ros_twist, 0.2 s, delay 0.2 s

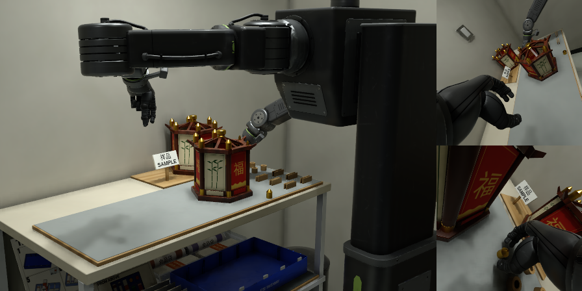R 634 -151 40, -1 0 -100, 71 71 -1, 34, tips 13 16 105, 20 62 105, 5 62 105, -8 34 55, -18 33 50. L 451 275 285, 0 0 -100, -76 65 0, 34, tips 13 -16 104, 20 -63 106, 5 -63 105, -8 -34 56, -18 -33 50. Base. Camera -704 883 507, 79 -57 -22, -58 -81 0

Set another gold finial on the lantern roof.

right_twist: {linear: {x: 0.000, y: 0.000, z: 0.000}, angular: {x: 0.00, y: 0.00, z: 0.00}}
right_gripper: {position: 0.034}
right_thumb: {thumb_x: 0.000, thumb_y: 0.000, thumb_z: 0.000}
right_index: {index_x: 0.000, index_y: 0.000, index_z: 0.000}
right_middle: {middle_x: 0.000, middle_y: 0.000, middle_z: 0.000}
right_ring: {ring_x: 0.000, ring_y: 0.000, ring_z: 0.000}
right_little: {little_x: 0.000, little_y: 0.000, little_z: 0.000}
left_twist: {linear: {x: 0.000, y: 0.000, z: 0.000}, angular: {x: 0.00, y: 0.00, z: 0.00}}
left_gripper: {position: 0.033}
left_thumb: {thumb_x: 0.000, thumb_y: 0.000, thumb_z: 0.000}
left_index: {index_x: 0.000, index_y: 0.000, index_z: 0.000}
left_middle: {middle_x: 0.000, middle_y: 0.000, middle_z: 0.000}
left_ring: {ring_x: 0.000, ring_y: 0.000, ring_z: 0.000}
left_little: {little_x: 0.000, little_y: 0.000, little_z: 0.000}
cmd_vel: {linear: {x: 0.000, y: 0.000}, angular: {z: 0.00}}
